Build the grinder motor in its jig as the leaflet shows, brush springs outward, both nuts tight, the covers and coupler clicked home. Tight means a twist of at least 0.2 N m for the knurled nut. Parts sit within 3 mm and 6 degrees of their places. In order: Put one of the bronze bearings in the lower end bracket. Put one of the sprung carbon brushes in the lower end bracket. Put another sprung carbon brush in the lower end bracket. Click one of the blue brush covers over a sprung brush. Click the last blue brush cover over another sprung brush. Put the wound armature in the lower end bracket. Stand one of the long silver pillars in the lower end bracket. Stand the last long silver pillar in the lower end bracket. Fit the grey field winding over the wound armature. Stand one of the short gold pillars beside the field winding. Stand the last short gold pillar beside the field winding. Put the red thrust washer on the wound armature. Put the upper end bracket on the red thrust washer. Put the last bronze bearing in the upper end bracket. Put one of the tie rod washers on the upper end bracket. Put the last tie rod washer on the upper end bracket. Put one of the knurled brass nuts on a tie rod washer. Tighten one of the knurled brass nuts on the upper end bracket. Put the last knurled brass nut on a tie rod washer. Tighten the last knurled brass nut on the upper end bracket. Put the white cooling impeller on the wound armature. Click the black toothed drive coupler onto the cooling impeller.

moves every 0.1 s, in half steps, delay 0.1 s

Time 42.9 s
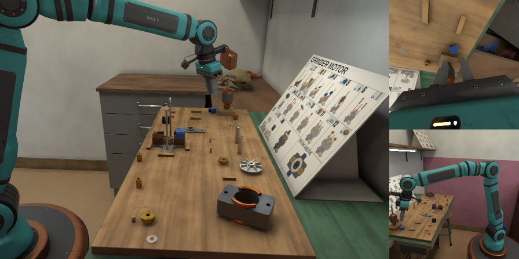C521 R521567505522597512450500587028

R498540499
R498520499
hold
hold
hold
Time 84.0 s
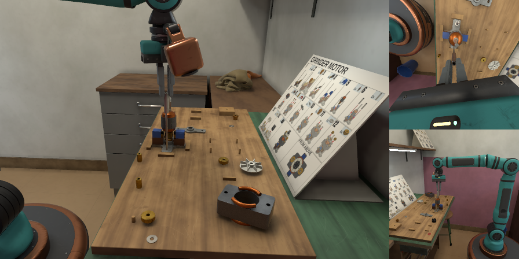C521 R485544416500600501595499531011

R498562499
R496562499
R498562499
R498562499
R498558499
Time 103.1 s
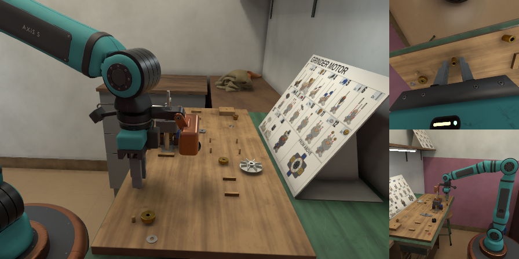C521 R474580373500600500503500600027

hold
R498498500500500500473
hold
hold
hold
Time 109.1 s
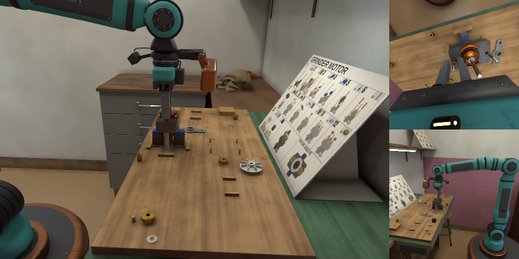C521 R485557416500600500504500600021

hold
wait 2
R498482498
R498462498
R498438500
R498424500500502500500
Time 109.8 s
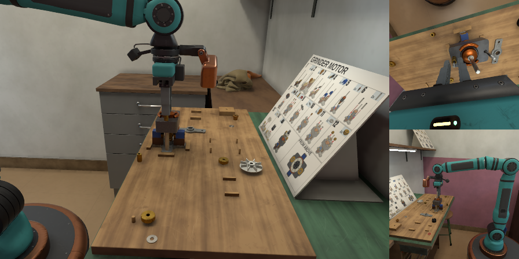C521 R485553416500600500504500600019

R494436496500512500500
R485456489500526500500
R475486480500550500500
R465506474500568500508
R461520469500582500500
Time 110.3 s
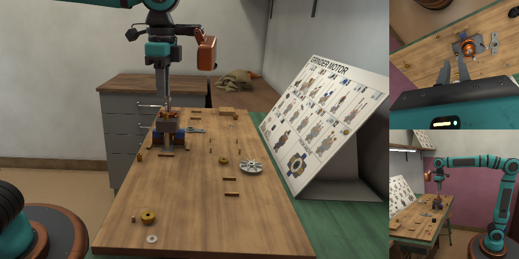C521 R482544414500600500524500597019

R459526469500584500500
R461532468500586500500
R460536468500586500500
R461540470499586498500
R463546472497584500500
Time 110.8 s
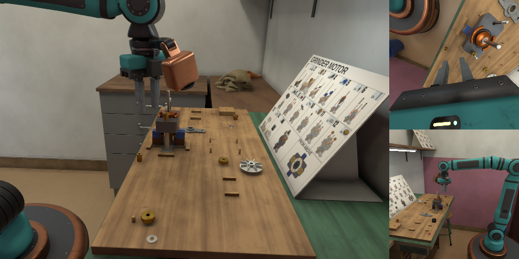C521 R473551407500600501579499561027

R470560477497578501500
R476572481499570502500
R487580489500546500500
R493578496500522500500
R496564499
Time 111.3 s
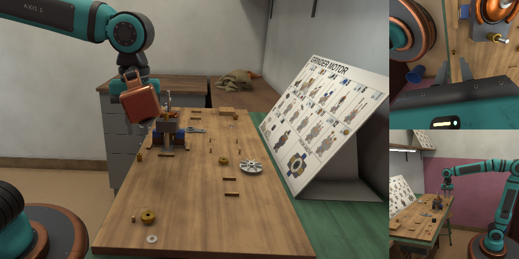C521 R468566402500600500599500514027

R498544500
R498520500
hold
hold
hold
R498508500
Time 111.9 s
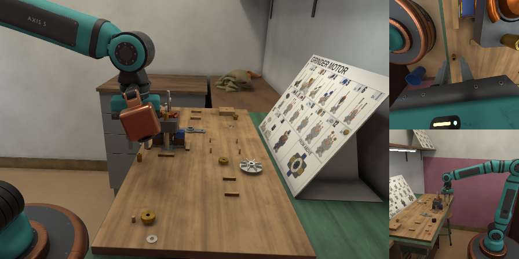C521 R468574402500600500599500513027

R498520500
R498528500
R498530500
R498524500
R498516500
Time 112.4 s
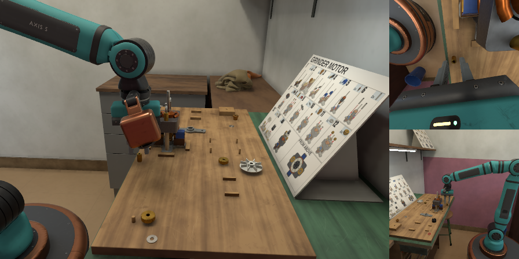C521 R468578402500600500599500513027

R498508502
hold
hold
hold
R500498500500500500473
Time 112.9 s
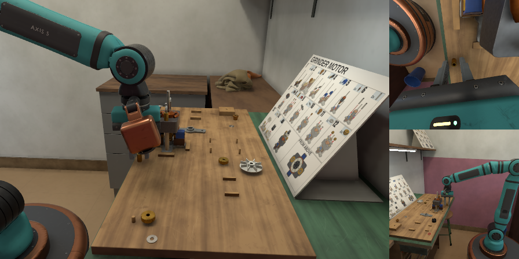C521 R468581402500600500599500513027

hold
hold
R498498500
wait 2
R498482500500498500500
R498464502500492500500
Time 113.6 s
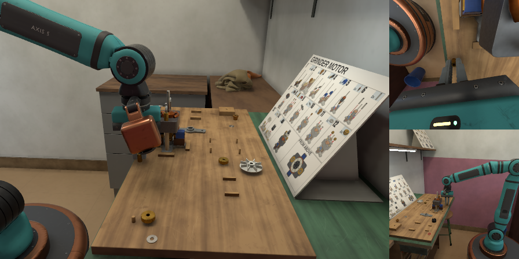C521 R468581402500600500599500513011

R501432506500480500500
R504406513500468500500
R510388524500454500500
R515384532500446500500
R521390545500438500500
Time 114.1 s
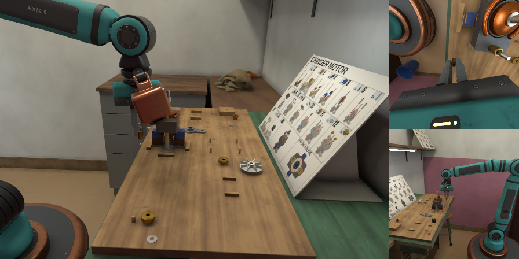C521 R469563405500600500594500535011

R527398555500434500500
R530408562502430501500
R533416569503428499500
R536430574503424500500
R539444578501424499500
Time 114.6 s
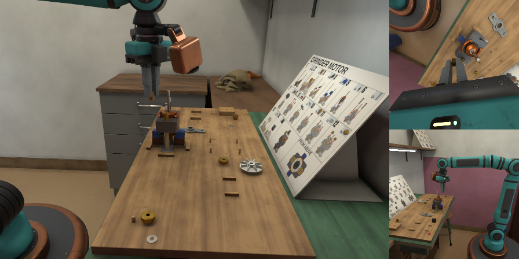C521 R476542418500600500563500577011

R538466581500424500500
R538490577502426499500
R529522562503438501500
R519544540502452499500
R508550521502472500500
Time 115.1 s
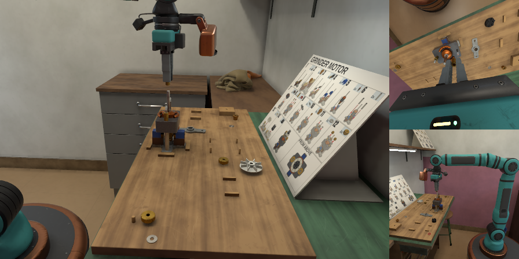C521 R484539434500600500513500599011

R501536508
R498520500
hold
hold
hold
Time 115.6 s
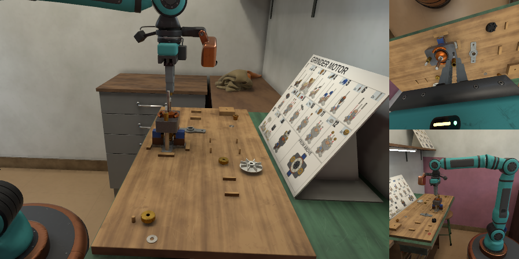C521 R485545436500600501504499600011

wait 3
R498504500
R498510500
R498514500
R498510498
hold
R498500500
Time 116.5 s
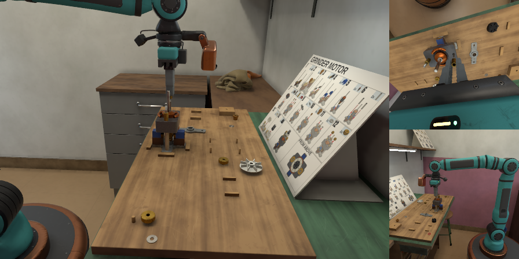C521 R485548436500600501504499600011

hold
hold
hold
R498512498
R498528498
R498540498
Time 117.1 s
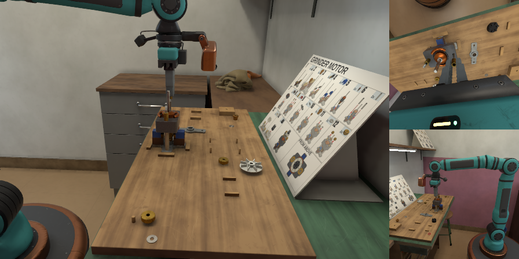C521 R485548436500600501504499600011

R496542500
R496532500
R498522500
R498510498
hold
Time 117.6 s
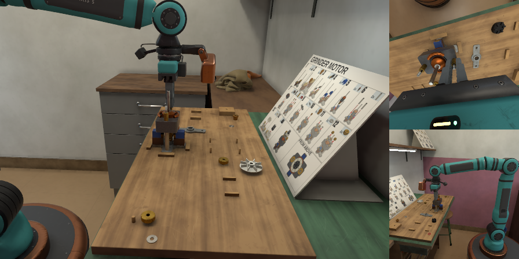C521 R485557436500600501504499600011

hold
hold
R498498500500500500510
R498498500500500500508
hold
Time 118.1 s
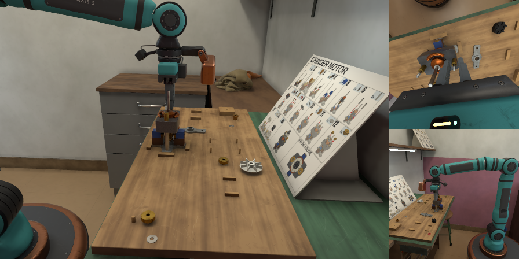C521 R485557436500600501504499600021

hold
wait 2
R498482498
R498462498
R498436498
R498422502
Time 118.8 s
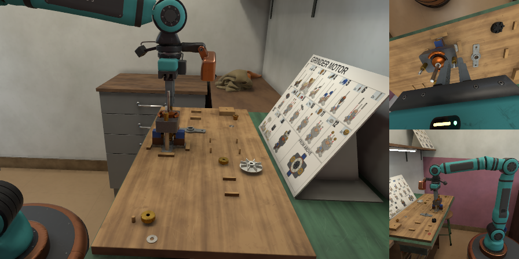C521 R485553436500600501504499600019

R495428516500502500500
R492450536500504500500
R487484569498508502500
R485508597500512500500
R482530615500516500500
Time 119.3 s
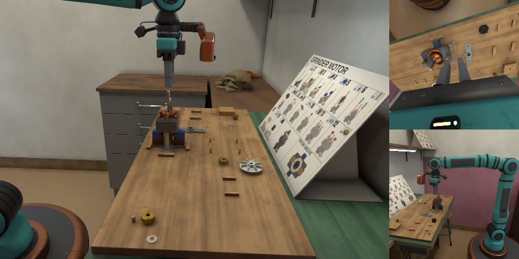C521 R484543444500600500508500600019

R480540620500516500515
R479546621500516500500
R480550620502516500500
R481552619502516500500
R481556616502516500500
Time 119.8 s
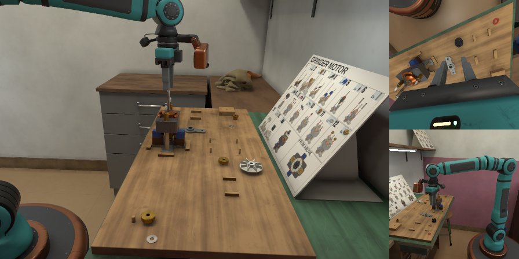C521 R480552471500600500520500598034

R482558614502516500500
R482560613502516500500
R480564611502516499500
R483568605502514501500
R484566589503512501500
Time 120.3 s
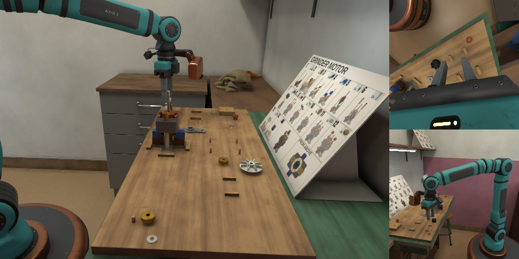C521 R476566496501600499532500595034

R488560570500510500500
R490548542500508500500
R493534522
R498516505
R498506501502500499500
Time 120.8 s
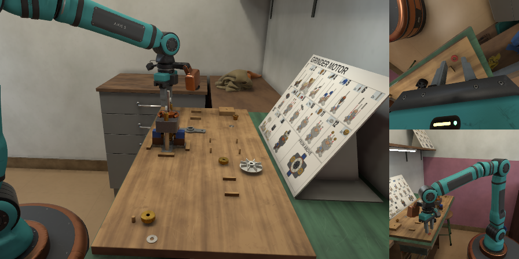C521 R475578508500600499538501593034

hold
hold
hold
R499504498500500500492
R499512498
R499520498
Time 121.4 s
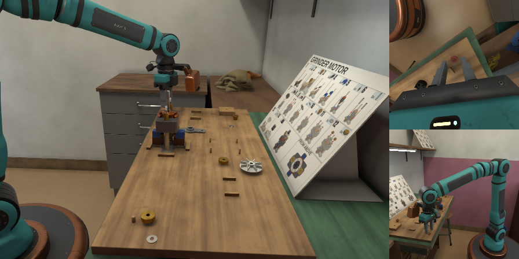C521 R475579508500600500538500593026

R499522498
R499516498
R497510499
hold
hold
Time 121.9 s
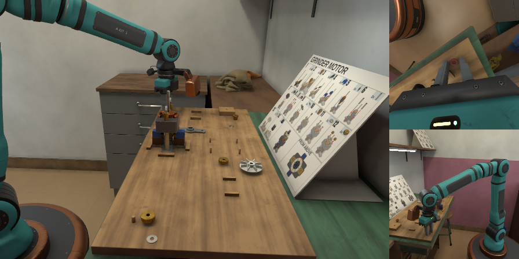C521 R475583508500600500538500593026

hold
R497498499500500500496
hold
R499498498500500500493
hold
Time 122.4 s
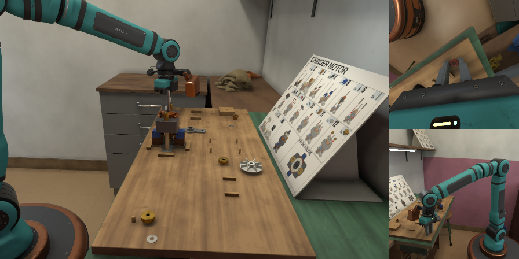C521 R475583508500600500538500593018

hold
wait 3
R498484494500500500490
R499468487500498500500
R502444462500496500500
R505430438500492500500
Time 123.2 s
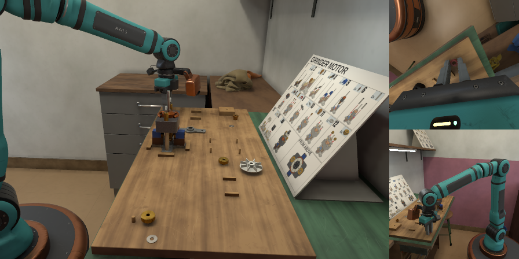C521 R475581508500600500537500593018

R507424413500490500500
R508424403500488500500
R509428397499488498500
R512430392499486498500
R512432391497486499500
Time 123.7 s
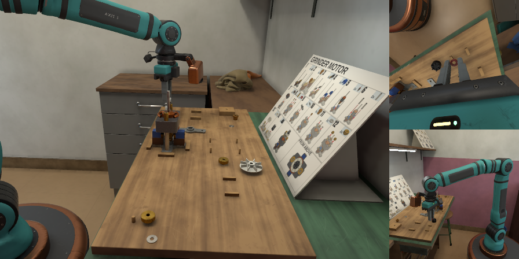C521 R477566490500600501530500595018

R511434390498486501500
R510436390498488501500
R510438388500488500500
R511440387500486500500
R511442385498486500500
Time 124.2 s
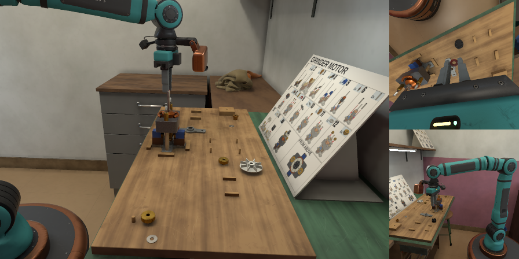C521 R480552466500600500520500598018

R511446384498486500500
R512448385498488498500
R512452387498488498500
R511460392498488498500
R509478407498488500500
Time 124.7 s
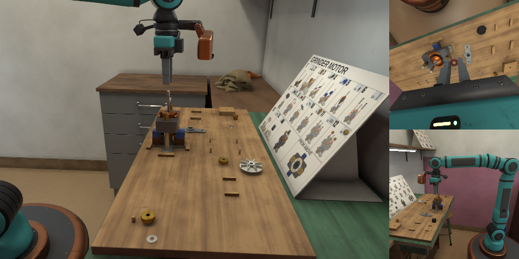C521 R483540440500600501510499599018

R506494427498490500500
R503510456
R501518480
R500514494500500500500
R498506500
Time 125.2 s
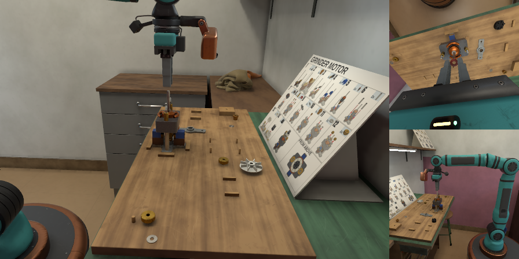C521 R485539426500600500504500600018

hold
hold
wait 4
R498504500
R500512500
R500514500
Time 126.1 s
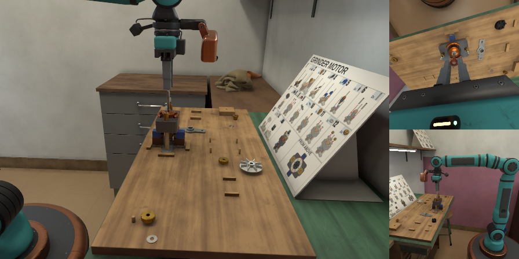C521 R485541426500600500504500600018

R498510500
hold
R498500498500500498500
hold
hold
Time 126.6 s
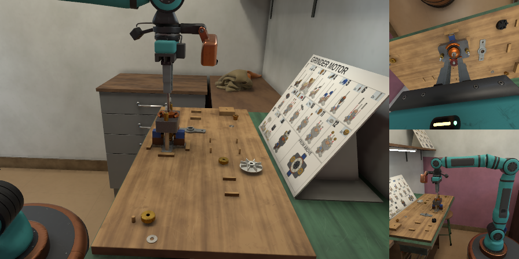C521 R485543426500600500504500600018

R498498500
R498500500
R498510500
R498522500
R498538500
R496546500
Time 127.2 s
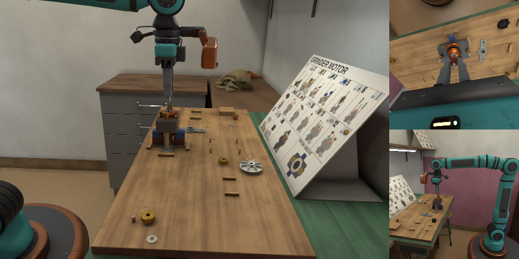C521 R485546426500600500504500600018

R498546500
R496538498
R498526498
R498514498
R498506500
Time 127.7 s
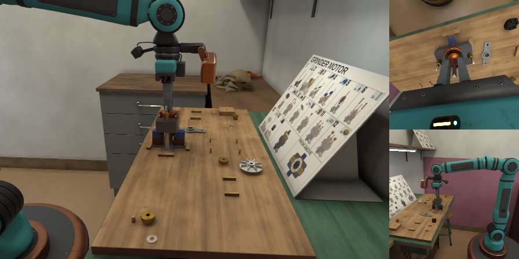C521 R485555426500600500504500600018

hold
hold
hold
R498498500500500500510
R498498500500500500508
hold
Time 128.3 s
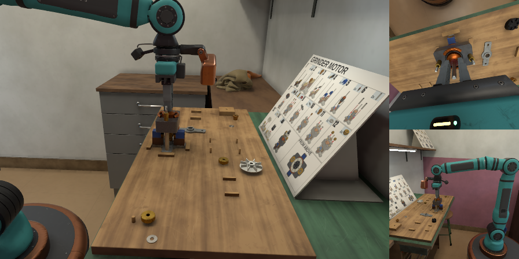C521 R485555426500600500504500600028

hold
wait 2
R498482498
R498464498
R498434500
R498412500
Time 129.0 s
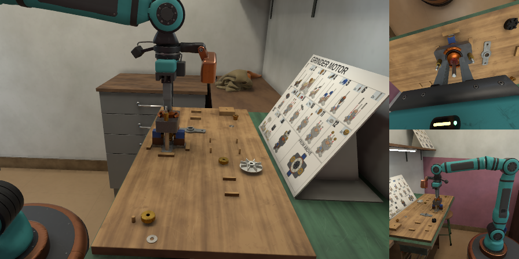C521 R485553426500600500504500600026

R498404500
R498412500
R500438504500506500500
R504464512500514500500
R513498529500532500500
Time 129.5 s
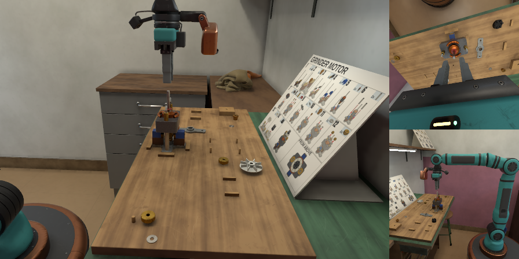C521 R485535426501600500505500600026

R521524547500548500500
R530548561500564500500
R532562567500570500513
R531570566500574500500
R530574566502574499500
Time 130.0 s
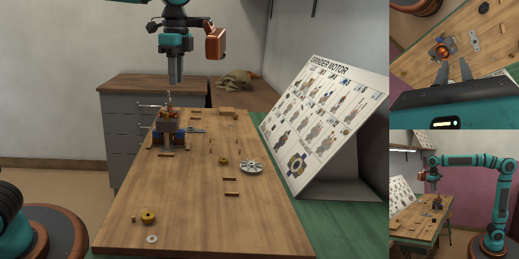C521 R490541436500600499541500591036

R528580562502574499500
R528582559502572499500
R525588554500570500500
R522592546500564500500
R516586534500554500500
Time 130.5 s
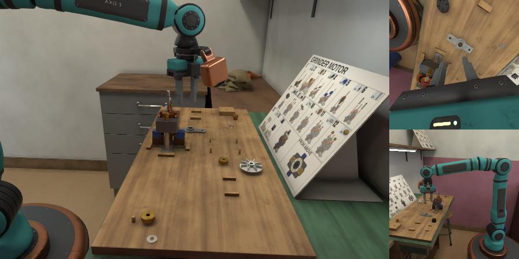C521 R497559450500600500584500554039

R510576521501540498500
R502554510501526498500
R499536504501514498500
R498516499
hold
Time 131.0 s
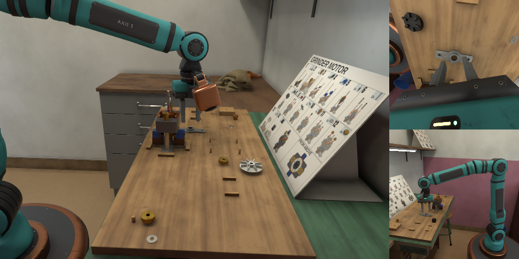C521 R500575455500600499596500527039

hold
R498498499
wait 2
R498504499
R498512499
R498520499
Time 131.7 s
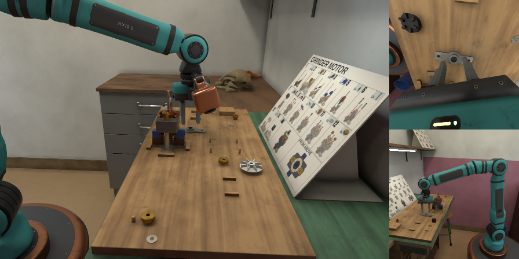C521 R500577455501600500596500527039

R499520498
R499516498
R499510498
R496504499
R496502499
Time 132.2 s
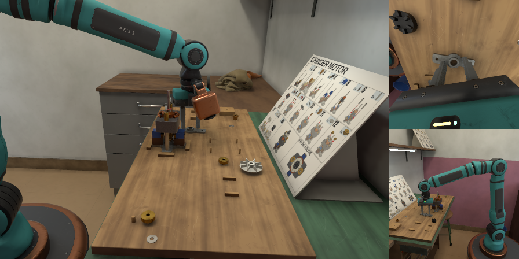C521 R500581455501600500596500527039

hold
hold
R498498499500502500473
hold
hold
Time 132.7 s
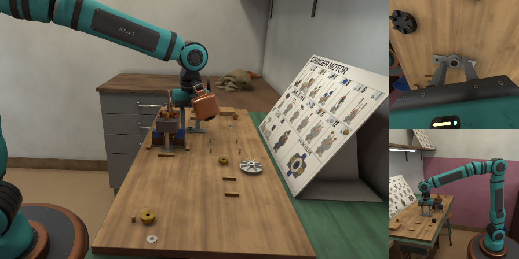C521 R500582455500600500596500526036

hold
R499496498
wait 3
R498482499
R498462499502498501500
R498428499502496501500
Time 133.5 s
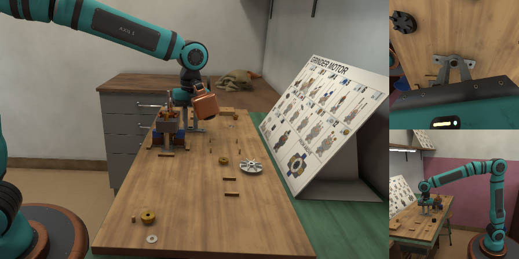C521 R500580455500600499597500526022

R497400497500490500500
R494382492500472500500
R491380487500452500500
R487388476500434500500
R482396466500426500500
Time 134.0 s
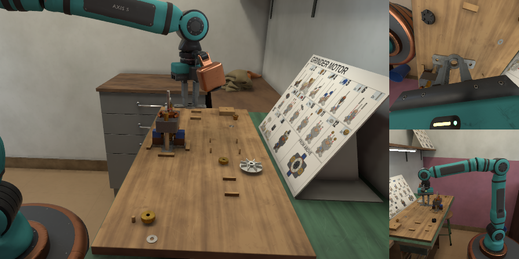C521 R499558454500600500589500545022

R475410455500422500500
R471424448500420500500
R471438444500418500500
R468448441500416500500
R467460438499416498500
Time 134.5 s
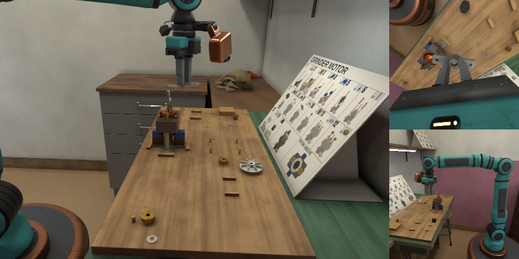C521 R494540444500600500546500589022

R466468438499418498500
R467478437499420498500
R469486440500424500500
R473496447500434500500
R478504460500446500500
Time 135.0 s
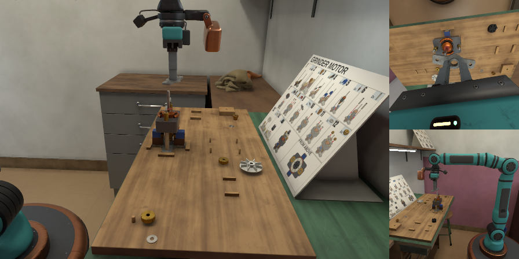C521 R487535430501600500486500599022

R485514475500466500500
R491518487
R495514496
R498506499500498500500
hold
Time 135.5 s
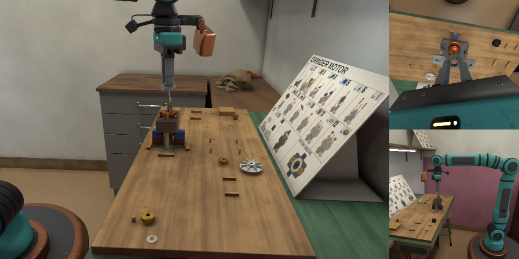C521 R485538426501600501466500594022

hold
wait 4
R497508501
R497520501
R497532501
R498536499
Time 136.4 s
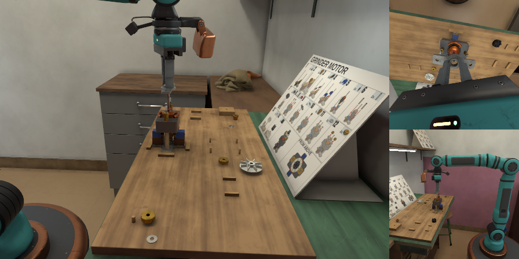C521 R485540426501600501466500594022

R498534499
R496528499
R496520499
R498512499
hold
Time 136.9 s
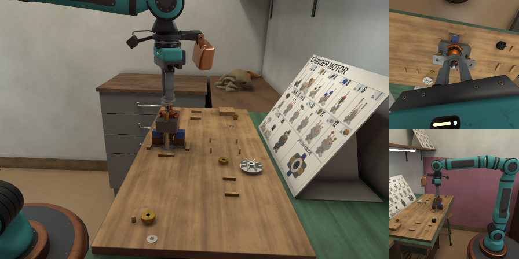C521 R485548426501600501466500594022

hold
hold
R498508499
R498518499
R498522499
